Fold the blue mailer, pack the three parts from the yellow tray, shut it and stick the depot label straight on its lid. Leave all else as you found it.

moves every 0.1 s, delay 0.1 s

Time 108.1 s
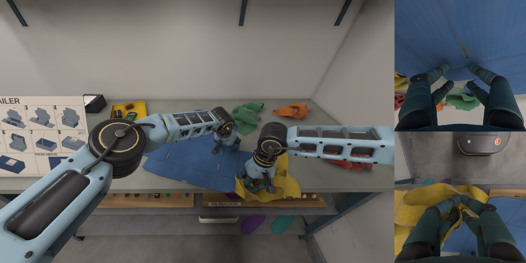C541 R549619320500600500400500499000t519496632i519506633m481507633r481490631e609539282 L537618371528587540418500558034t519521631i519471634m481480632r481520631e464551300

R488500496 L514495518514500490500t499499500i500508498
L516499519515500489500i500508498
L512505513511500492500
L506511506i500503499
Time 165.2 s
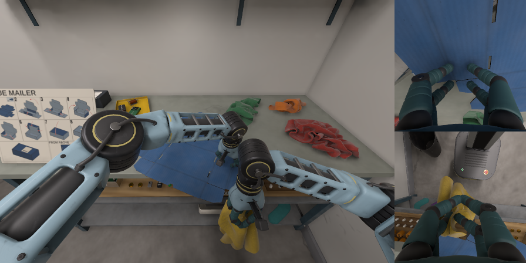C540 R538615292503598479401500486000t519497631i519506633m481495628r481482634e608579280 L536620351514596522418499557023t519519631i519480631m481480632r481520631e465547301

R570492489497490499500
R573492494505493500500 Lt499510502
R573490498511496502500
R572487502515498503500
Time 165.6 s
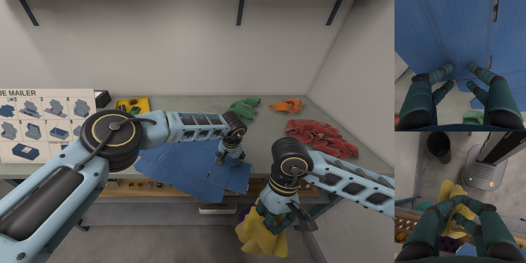C540 R560613289505597478403499475000t519497631i519506633m481495628r481482634e625567260 L536620351514596522418499557024t519520632i519480631m481480632r481520631e464547301

R569481505517499503500 Lt499509502
R561468508518500503500
R550454511519500503500 Li500495501
R534441512519500504500e489465439 Lt499508501
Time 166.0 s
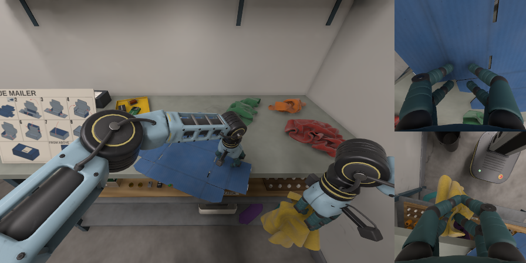C540 R582605292500600497403499474000t519497631i519506633m481495628r481482634e629545231 L536620351515596522418499557025t519521632i519480631m481480632r481520631e464547301

R520434512519500504500e489482453 Lt499507502
R509431510518500505500e492496466 Lt499507501
R503429509518500505500
R500428508518500505500 Lt499506501
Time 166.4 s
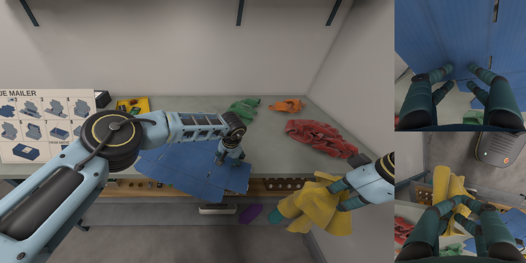C540 R589584296495598519403500474000t519497631i519506633m481495628r481482634e626541218 L536620351515596522418500557026t518522632i519480631m481480632r481520631e464547301

R499428507518500505500
R499428506518500505500 Lt499505501
R498428505518500505500e503506507 Lt500504501
R498428504518500505500e505506514
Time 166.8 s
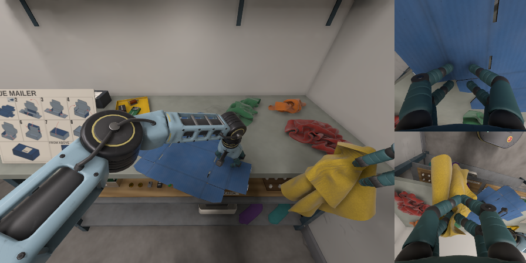C540 R589559298490592539403500474000t519497631i519506633m481495628r481482634e626542216 L536621351515596522418500557026t518522631i519480631m481480632r481520631e464547301

R497430503518500505500e506505521 Lt500503501
R498438502516500504500e507506524
R498450502513500504500e506504525 Lt500502501
R498463502509500503500e504501520
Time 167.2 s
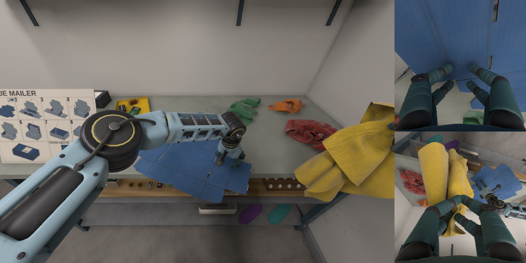C540 R589537299486581556403501474000t519497631i519506633m481495628r481482634e628544223 L536620351515596522418500557026t518522631i519480631m481480632r481520631e464547301

R499474503506500503500e502498514
R499485502504500502500 Lt501502501
Lt501501501
hold
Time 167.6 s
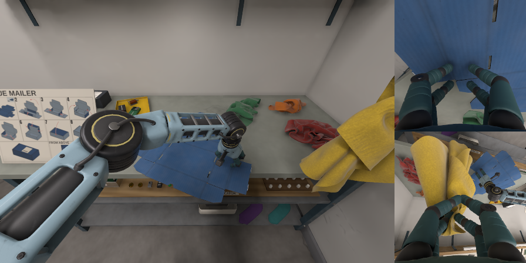C540 R589528299483577562403500474000t519497631i519506633m481495628r481482634e628544226 L536621351515596522418500557026t518521631i519479631m481480632r481520631e464547301

hold
hold
Lt500501501
hold
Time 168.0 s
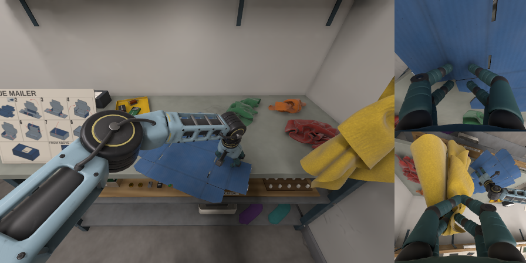C540 R589528299483576562403500474000t519497631i519506633m481495628r481482634e628544226 L536621351515596522418499557026t519521631i519479631m481480632r481520631e464547301

R498499499 Li500497501
hold
hold
Lt500500501
